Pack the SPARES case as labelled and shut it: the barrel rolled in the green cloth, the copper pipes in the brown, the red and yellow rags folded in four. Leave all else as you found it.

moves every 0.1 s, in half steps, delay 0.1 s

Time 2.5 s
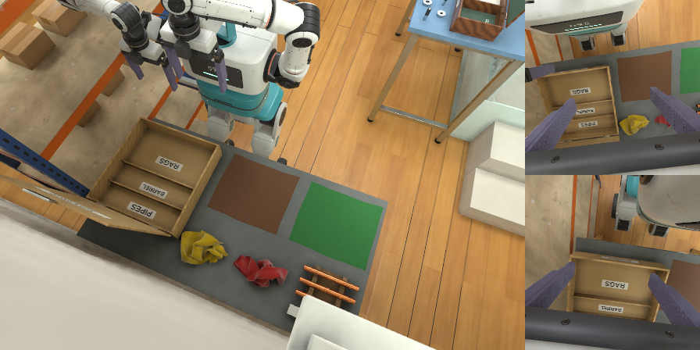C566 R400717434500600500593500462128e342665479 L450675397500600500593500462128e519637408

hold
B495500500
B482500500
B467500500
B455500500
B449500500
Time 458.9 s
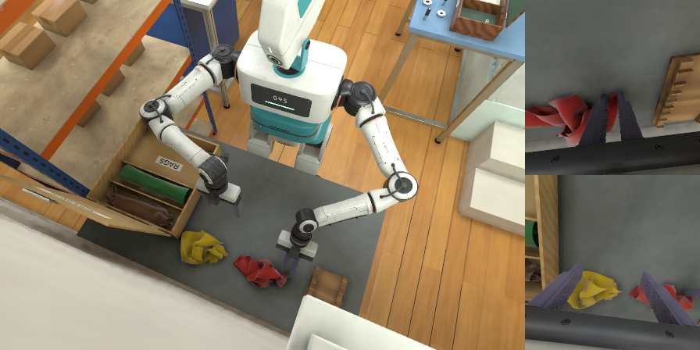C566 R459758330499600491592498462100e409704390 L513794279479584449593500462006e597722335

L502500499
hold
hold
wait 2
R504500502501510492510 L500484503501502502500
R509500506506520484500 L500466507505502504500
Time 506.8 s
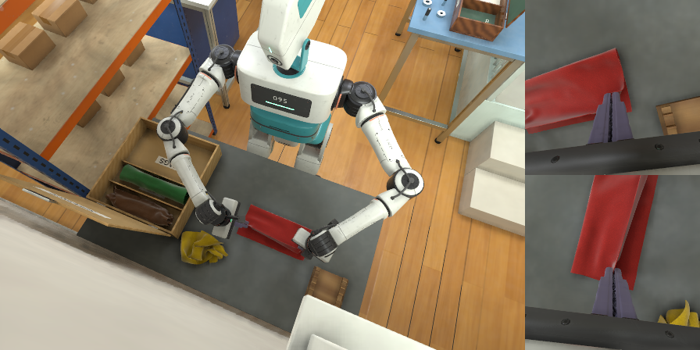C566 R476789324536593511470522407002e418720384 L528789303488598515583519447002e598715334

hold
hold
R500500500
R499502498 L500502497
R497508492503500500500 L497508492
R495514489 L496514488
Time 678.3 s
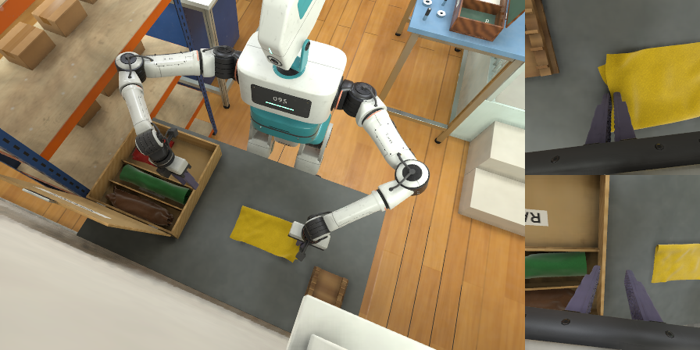C566 R427759353523597491586476455043e386695429 L527795307490599503407489536006e598702334

hold
L501506502
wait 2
L503496500500500500490
L503492500502500499500
L504490502
L504488499
L503484498
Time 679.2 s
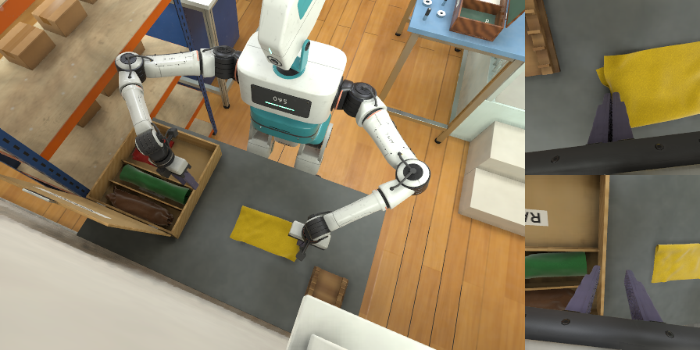C566 R427759353523597491586476455043e386695429 L527793307490599504407489536002e598701334

L502484499
L500490500
hold
hold
L490492503
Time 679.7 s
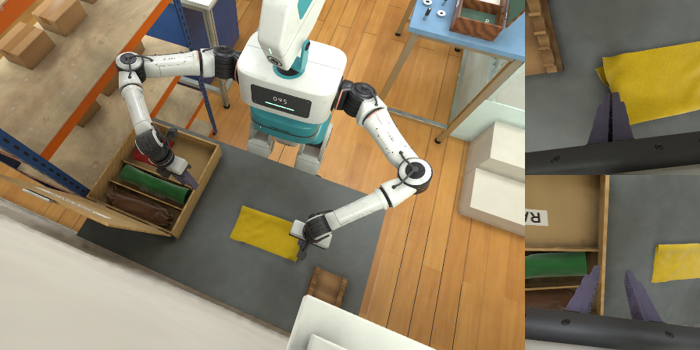C566 R427759353523597491586476455043e386695429 L528790307490599504407490536002e599700335

L482486506500498500500
L479484508
L479484508
L479484508
L477484509500498500500
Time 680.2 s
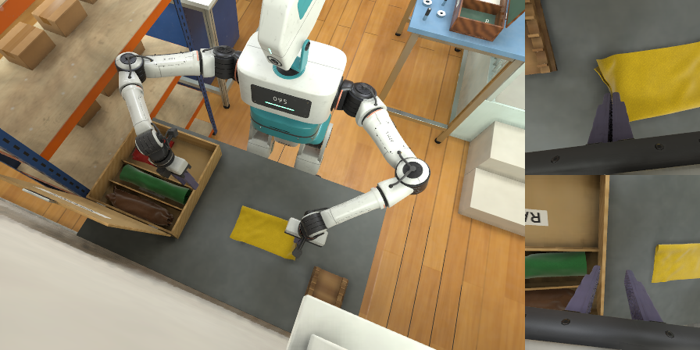C566 R427759353523597491586476455043e386695429 L524787309491599504407490535002e596699334

L474480509
L473474510
L471474511
L471474511
L473474510499500498500
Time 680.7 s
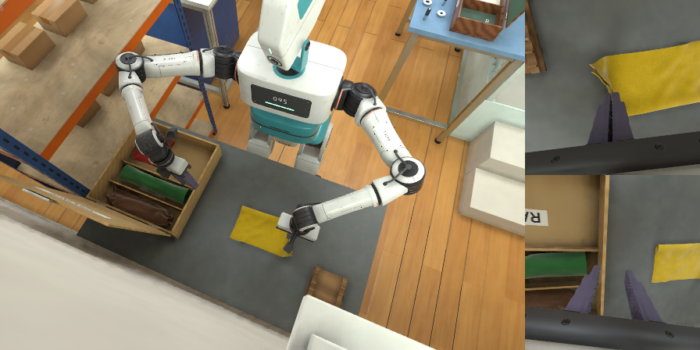C566 R427759353523597491586476455043e386695429 L516781311491599504407490535002e592696333

L473474510
L473476510
L474476509499500498500
L476476507
L477478509
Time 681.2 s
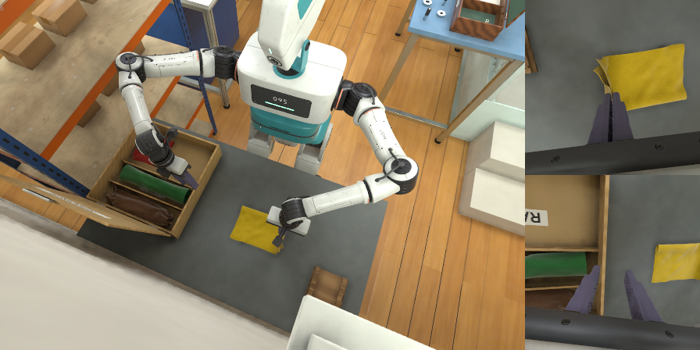C566 R427759353523597491586476455043e386695429 L509774314492600503407491535002e585692332

L477478509502500499500
L476478507500500497500e474482501
L476482507
L477486509498500497500
L480490509498500497500
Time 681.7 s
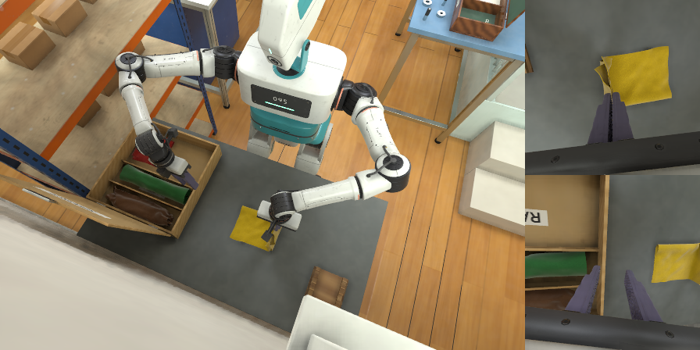C566 R427759353523597491586476455043e386695429 L502768316494600503407493535002e579689332

L479492508498500497500
L476502507498500494500
L474514509497500492500
L474520509496500491500
L477522509496500491500
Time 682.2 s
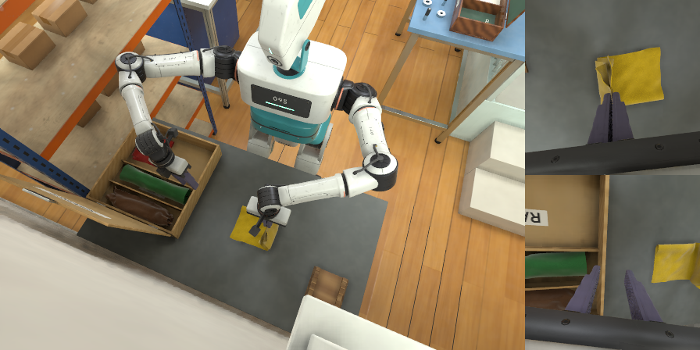C566 R427759353522597491586476455043e386695429 L496768319499600500406499535002e569687333

L479522508497500492500
L480522507497500495500
L480520507497500495500
L480520507497500495500
L480522507498500494500
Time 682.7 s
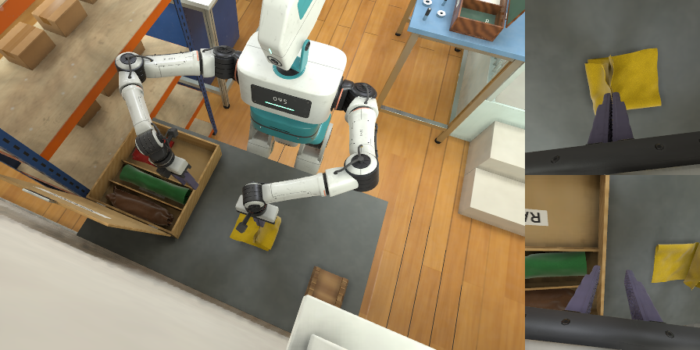C566 R427759353522597491586476455043e386695429 L490774321506600497407507535002e558689333

L480522507498500494500
L480522507495500493500
L480522507495500493500
L480520507498500494500
L480520507498500494500
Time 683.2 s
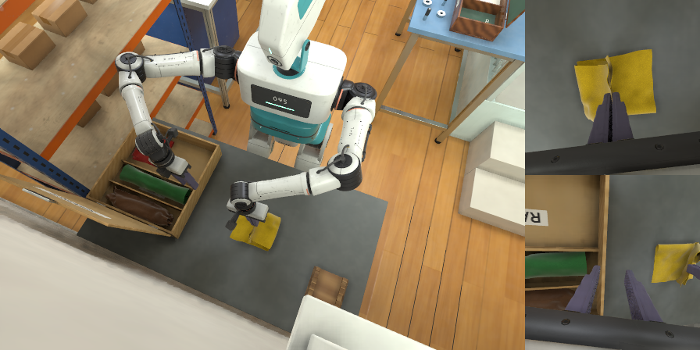C566 R427759353522597491586476455043e386695429 L485780323512599494407513535002e548693335

L479520508495500493500
L479520508495500493500
L479520508497500492500
L479520508497500492500
L479516508497500495500
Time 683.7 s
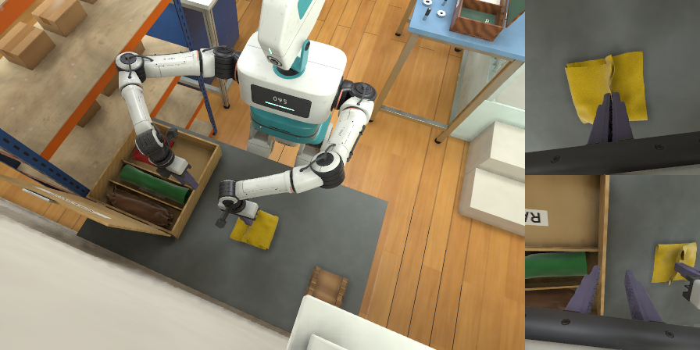C566 R427759353522597491586476455043e386695429 L479785325519598492408521534002e537697339

L480510507498500497500
L482510506498500497500
L482510506498500497500
L488506504
hold
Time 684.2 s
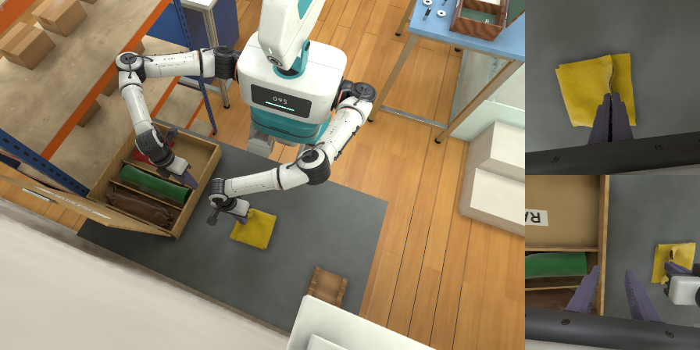C566 R427759353522597491586476455043e386695429 L474789327523597490409525533002e529701343

hold
hold
hold
L496502501500500497500
L491506504
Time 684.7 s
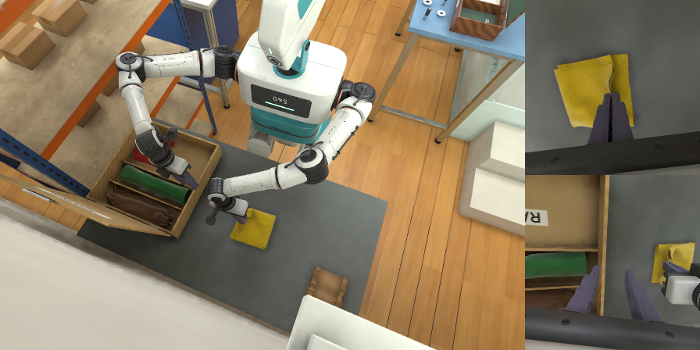C566 R427759353523597491586476455043e386695429 L473789327523597490409525533002e528701343

L489508505500500497500
L488506504498500497500
L488506504
L488506504499502498500
L490506503500502497500
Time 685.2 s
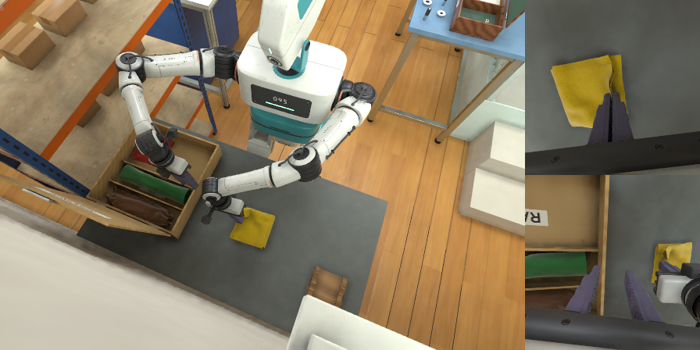C566 R427759353523597491586476455043e386695429 L470791328526596489410528533002e524704347

L490506503
L494504502499500498500
hold
hold
L500500500500500500512
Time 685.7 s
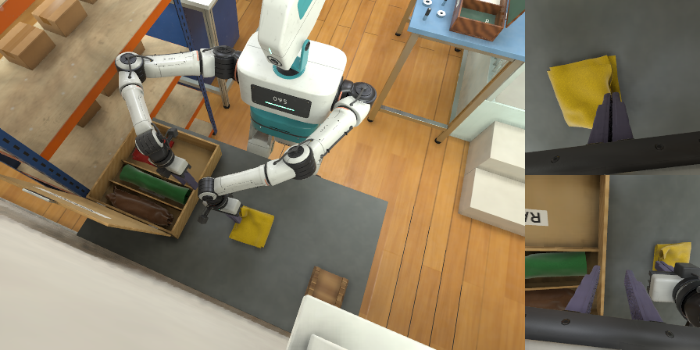C566 R427759353523597491586476455043e386695429 L468792329527596489411530534002e521706349

hold
hold
hold
hold
hold
L500500500500500500508
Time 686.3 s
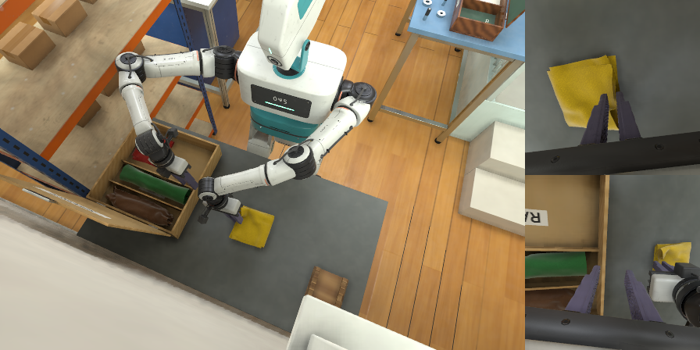C566 R427759353523597491586476455043e386695429 L468792329527596489411530534014e521706349

L498498501e503508498
L497498500500500500508e503512498
hold
L498498501
L497498502
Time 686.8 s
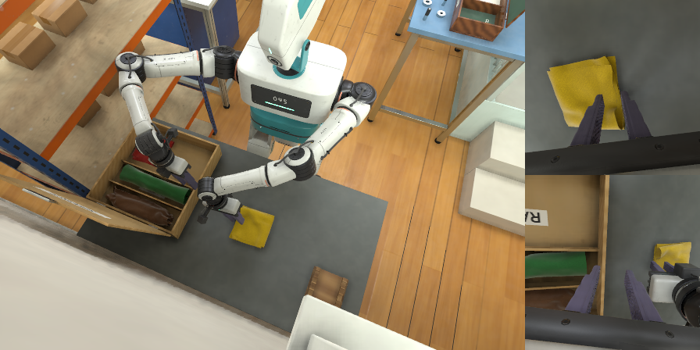C566 R427759353523597491586476455043e386695429 L468792329527596489411530534030e521708349

hold
hold
hold
L504500509501500502500
L507502520500498503500
L507502524500498503500
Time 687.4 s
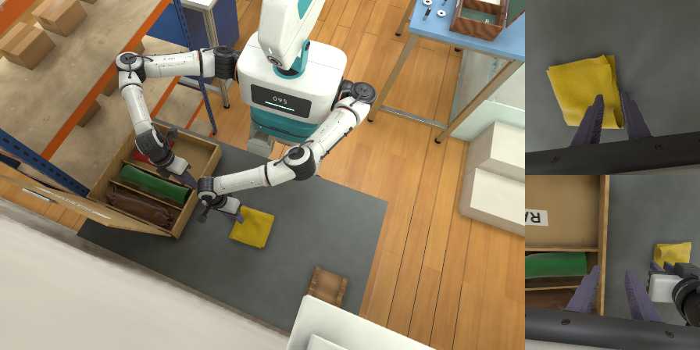C566 R427759353523597491586476455043e386695429 L468791330527596489411529534030e521707349

L509502523
L508502521501500502500e516500488
L507502520
L507500520
L507500520
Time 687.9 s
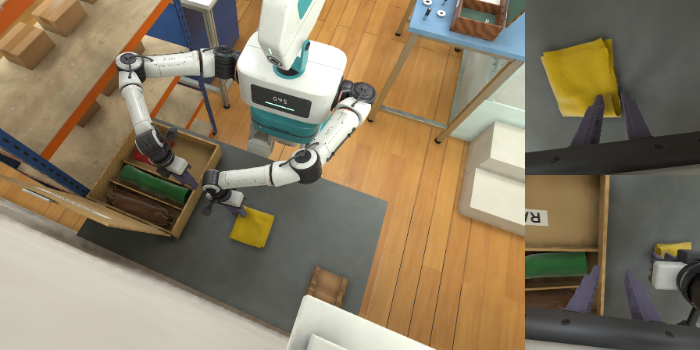C566 R427759353523597491586476455043e386695429 L470792336525596489410527533030e525706346

L508500521
L508500519
L508500519
L507500520
L506496518
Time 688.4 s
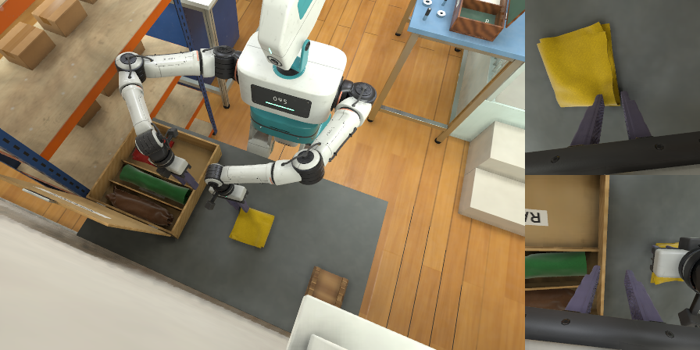C566 R427759353523597491586476455043e386695429 L472792341525596489410527533030e527704344

L508490514
L506486513
L506486513
L510478503501500502500
L513468494503500505500
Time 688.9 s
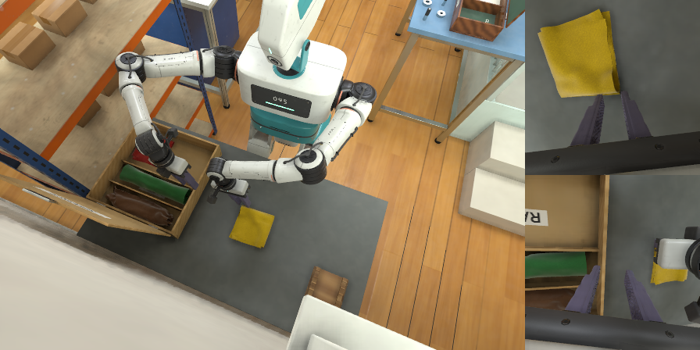C566 R427759353523597491586476455043e386695429 L474789345525596489410527533030e528702344

L513464491503500505500
L511464492503500505500
L511466492502500506500
L513468491502500506500
L508480494
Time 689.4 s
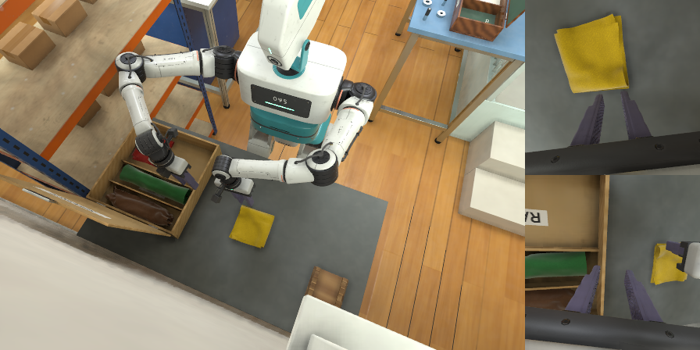C566 R427759353523597491586476455043e386695429 L477780343520598491408522534030e536696340

hold
hold
R524504488499500506500 L525492487502500503500
R547508476499498508500 L550486474503500508500
R558510471501498509500 L562482466504500509500
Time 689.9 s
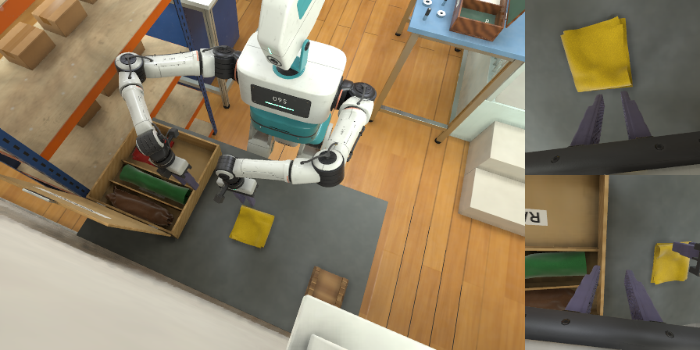C566 R429759352521597491586477455043e386694428 L480777342518598493408520534030e541694338

R555510473501498509500 L560484467504500509500
R553510475500498507500 L557484470504500509500
R555510473499498508500 L558482468506500508500
R554510472500498510500e538482443 L558482468506500508500
R555510473501498509500e543482443 L558484468504500509500
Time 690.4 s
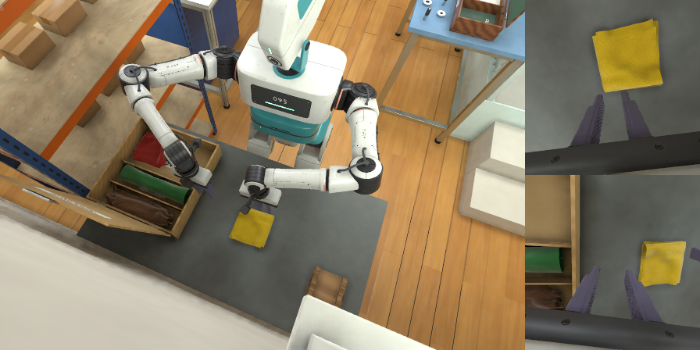C566 R444762345513599492589485457043e393692412 L496772333508600496407509535030e565692332

R555508473500498507500e542488448 L558484468504500509500
R553510475499496508500 L558482468505500507500
R552510473499496508500 L557482470505500507500
R554510472500498507500 L557484470504500509500
R554518472501498509500 L557488470504498509500
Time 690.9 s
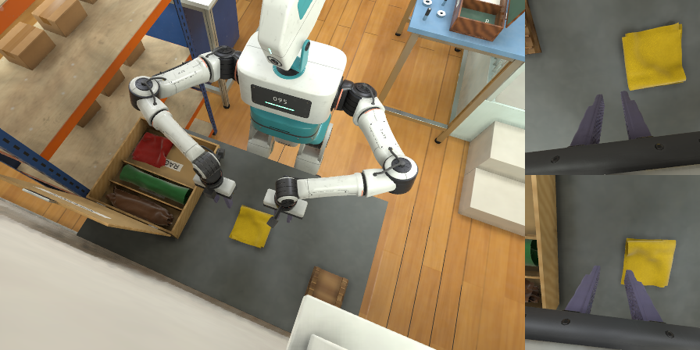C566 R459765337505600493591493460043e406688397 L512767324500600501406500535030e587692333

R553526475500496510500 L557494470503500508500
R551530476500496510500 L555498471503500508500
R550530474501498509500 L555496471504500509500e555508522
R550530474500498507500 L555496471504500509500e551508523
R550530474499496508500 L556496468503500508500e549510524
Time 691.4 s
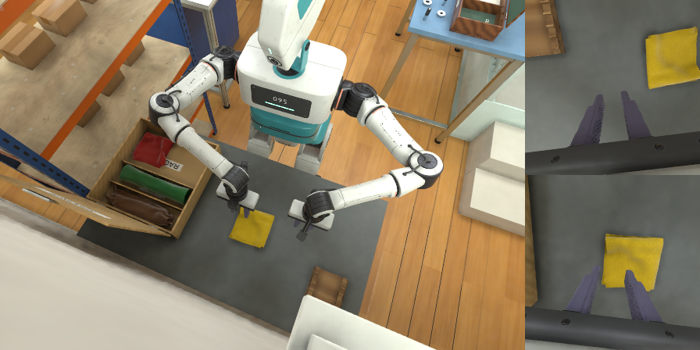C566 R473771330496600495592502462043e422690384 L528765315490599504407490535030e605695338

R551530476500496510500 L555496471503500508500
R551530476501496509500 L555496471504500509500
R550530474501496509500 L555498471504500509500
R550530474501498509500 L554496469503500508500
R551530476500498510500 L554496469503500508500
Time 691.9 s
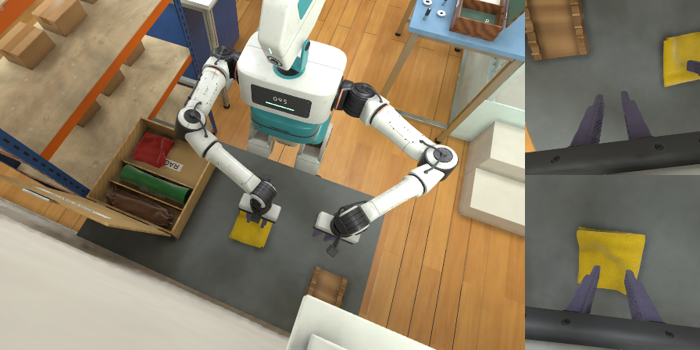C566 R487780322487599496593511465043e442696375 L543764307482598508408480534030e617699344

R547528476499496508500 L551496471503500508500
R531516485 L533498484
L511500495
L497500500500500500500
hold
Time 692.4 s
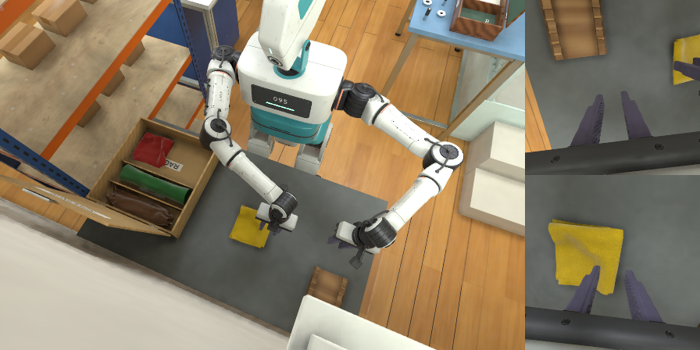C566 R497785318482598496593516467043e457702372 L553764301477597510409475534030e622701348

R500502500 L500500500
R497514500
R496524501
R496528501
R496528501
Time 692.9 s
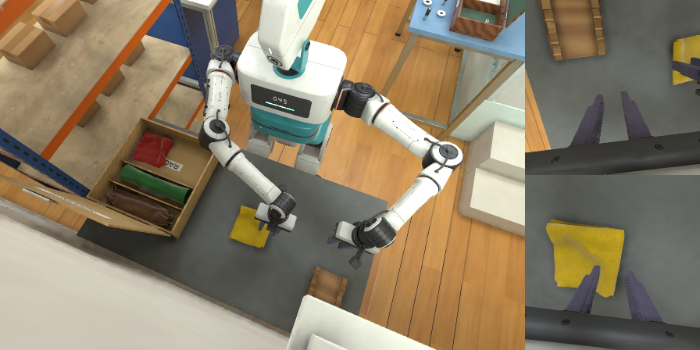C566 R496788318482598496593516467043e456703372 L553764301476597510409474534030e622701348

R496522501
R497514500
R500510500
R502508499
R500506500
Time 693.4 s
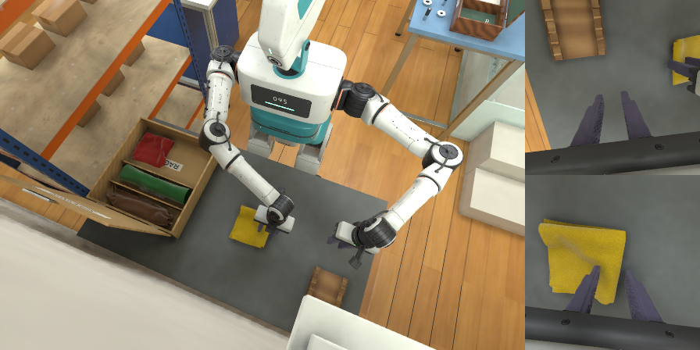C566 R495793318482598496593516467043e456706372 L553764301476597510409474534030e622701348

R501502502
R500500500501500502500
hold
hold
hold
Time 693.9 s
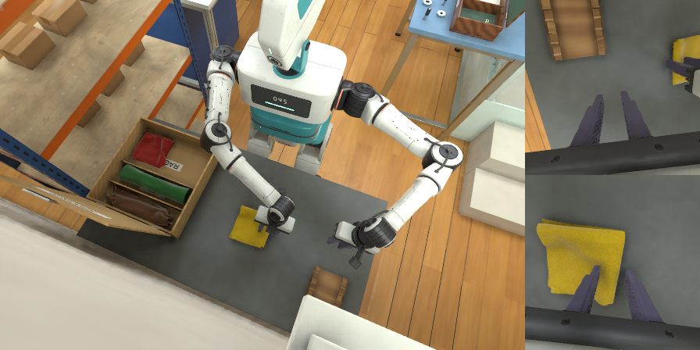C566 R495794318481598496593517467043e457707371 L553764301476597510409474534030e622701348

R500502500
hold
R498504501
R498504501500500500494
R496502501
R496500501500500500489
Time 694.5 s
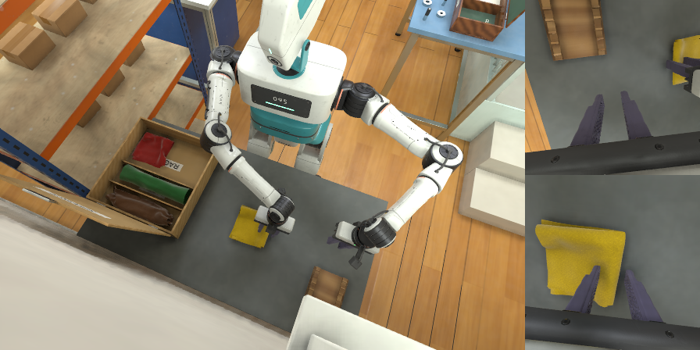C566 R495795318481598496593517467043e457707371 L553764301476597510409474534030e622701348

R494500502
R494500502500498500484
R494500502
R494500502500500500494
R494502502
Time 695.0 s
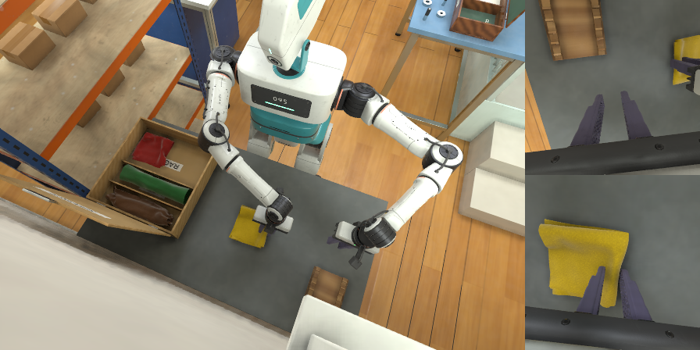C566 R494795319481598496593516468026e455707372 L553764301476597510409474534030e622701348

R494502502500500500495
R494502502
R494504502500500500492
R492504503500500500492
R492506503
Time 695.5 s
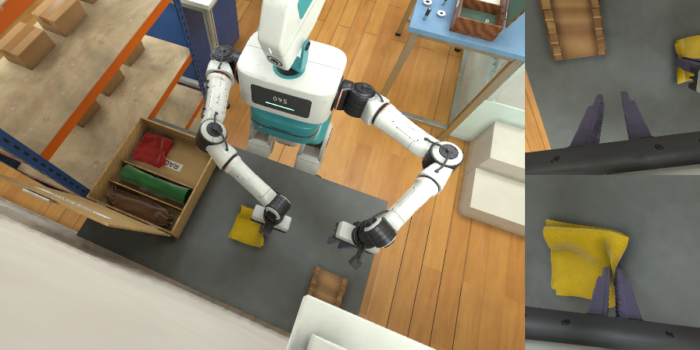C566 R492794319481598496593516467009e453706372 L553763301476597510409474534030e622701348

R491504501
R492504503
hold
hold
hold
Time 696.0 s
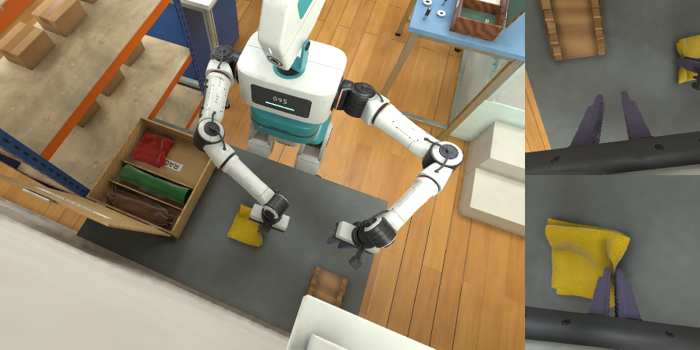C566 R491794320481598496593516467008e451706372 L553764301476597510409474534030e622701348

hold
R498504501
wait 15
R499502498
hold
R500502500
hold
hold
R500502500500500500503
hold
R500502500500500500495
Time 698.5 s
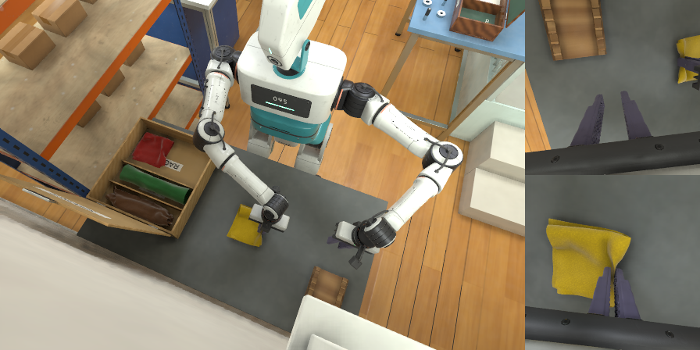C566 R491794320481598496593516467007e451705372 L553764301476597510409474534030e622701348

R500502500500500500495
R500502500500500500495
hold
hold
hold
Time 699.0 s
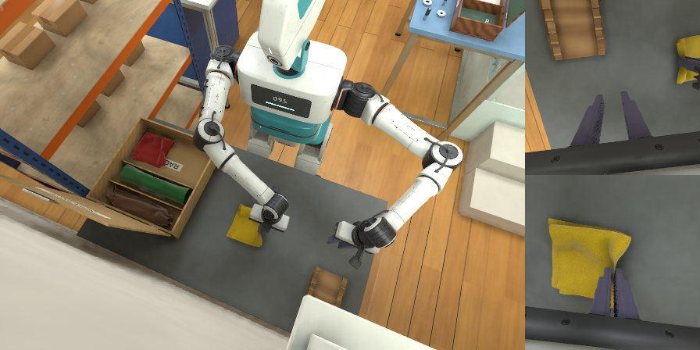C566 R491794319481598496593516467006e452705372 L553763301476597510409474534030e622701348

R498504501500500500490
hold
hold
hold
R500498503
R497490502
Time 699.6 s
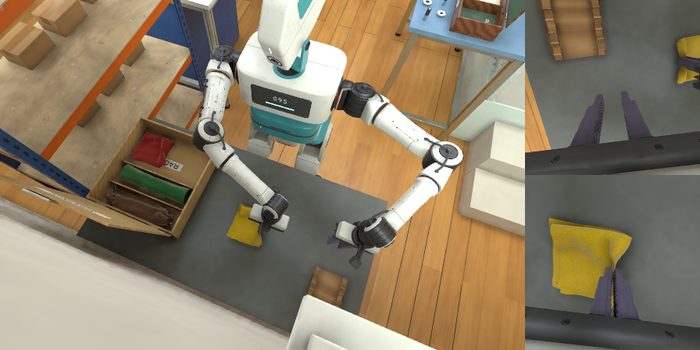C566 R490793320481598496593517467005e451705372 L553764301476597510409474534030e622701348

R495486503
R495484503
R495482503502502499500
R495480503
R489474505500500497500
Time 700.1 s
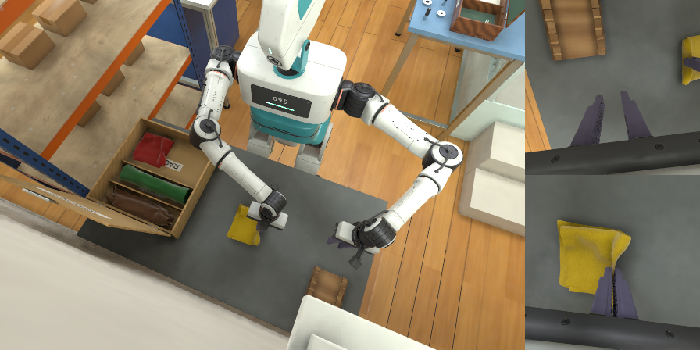C566 R489789320482598497593516467004e449703372 L553764301476597510409474534030e622701348

R481468508
R475466510500500497500
R476466512500500497500
R476466512502500496500
R476468512
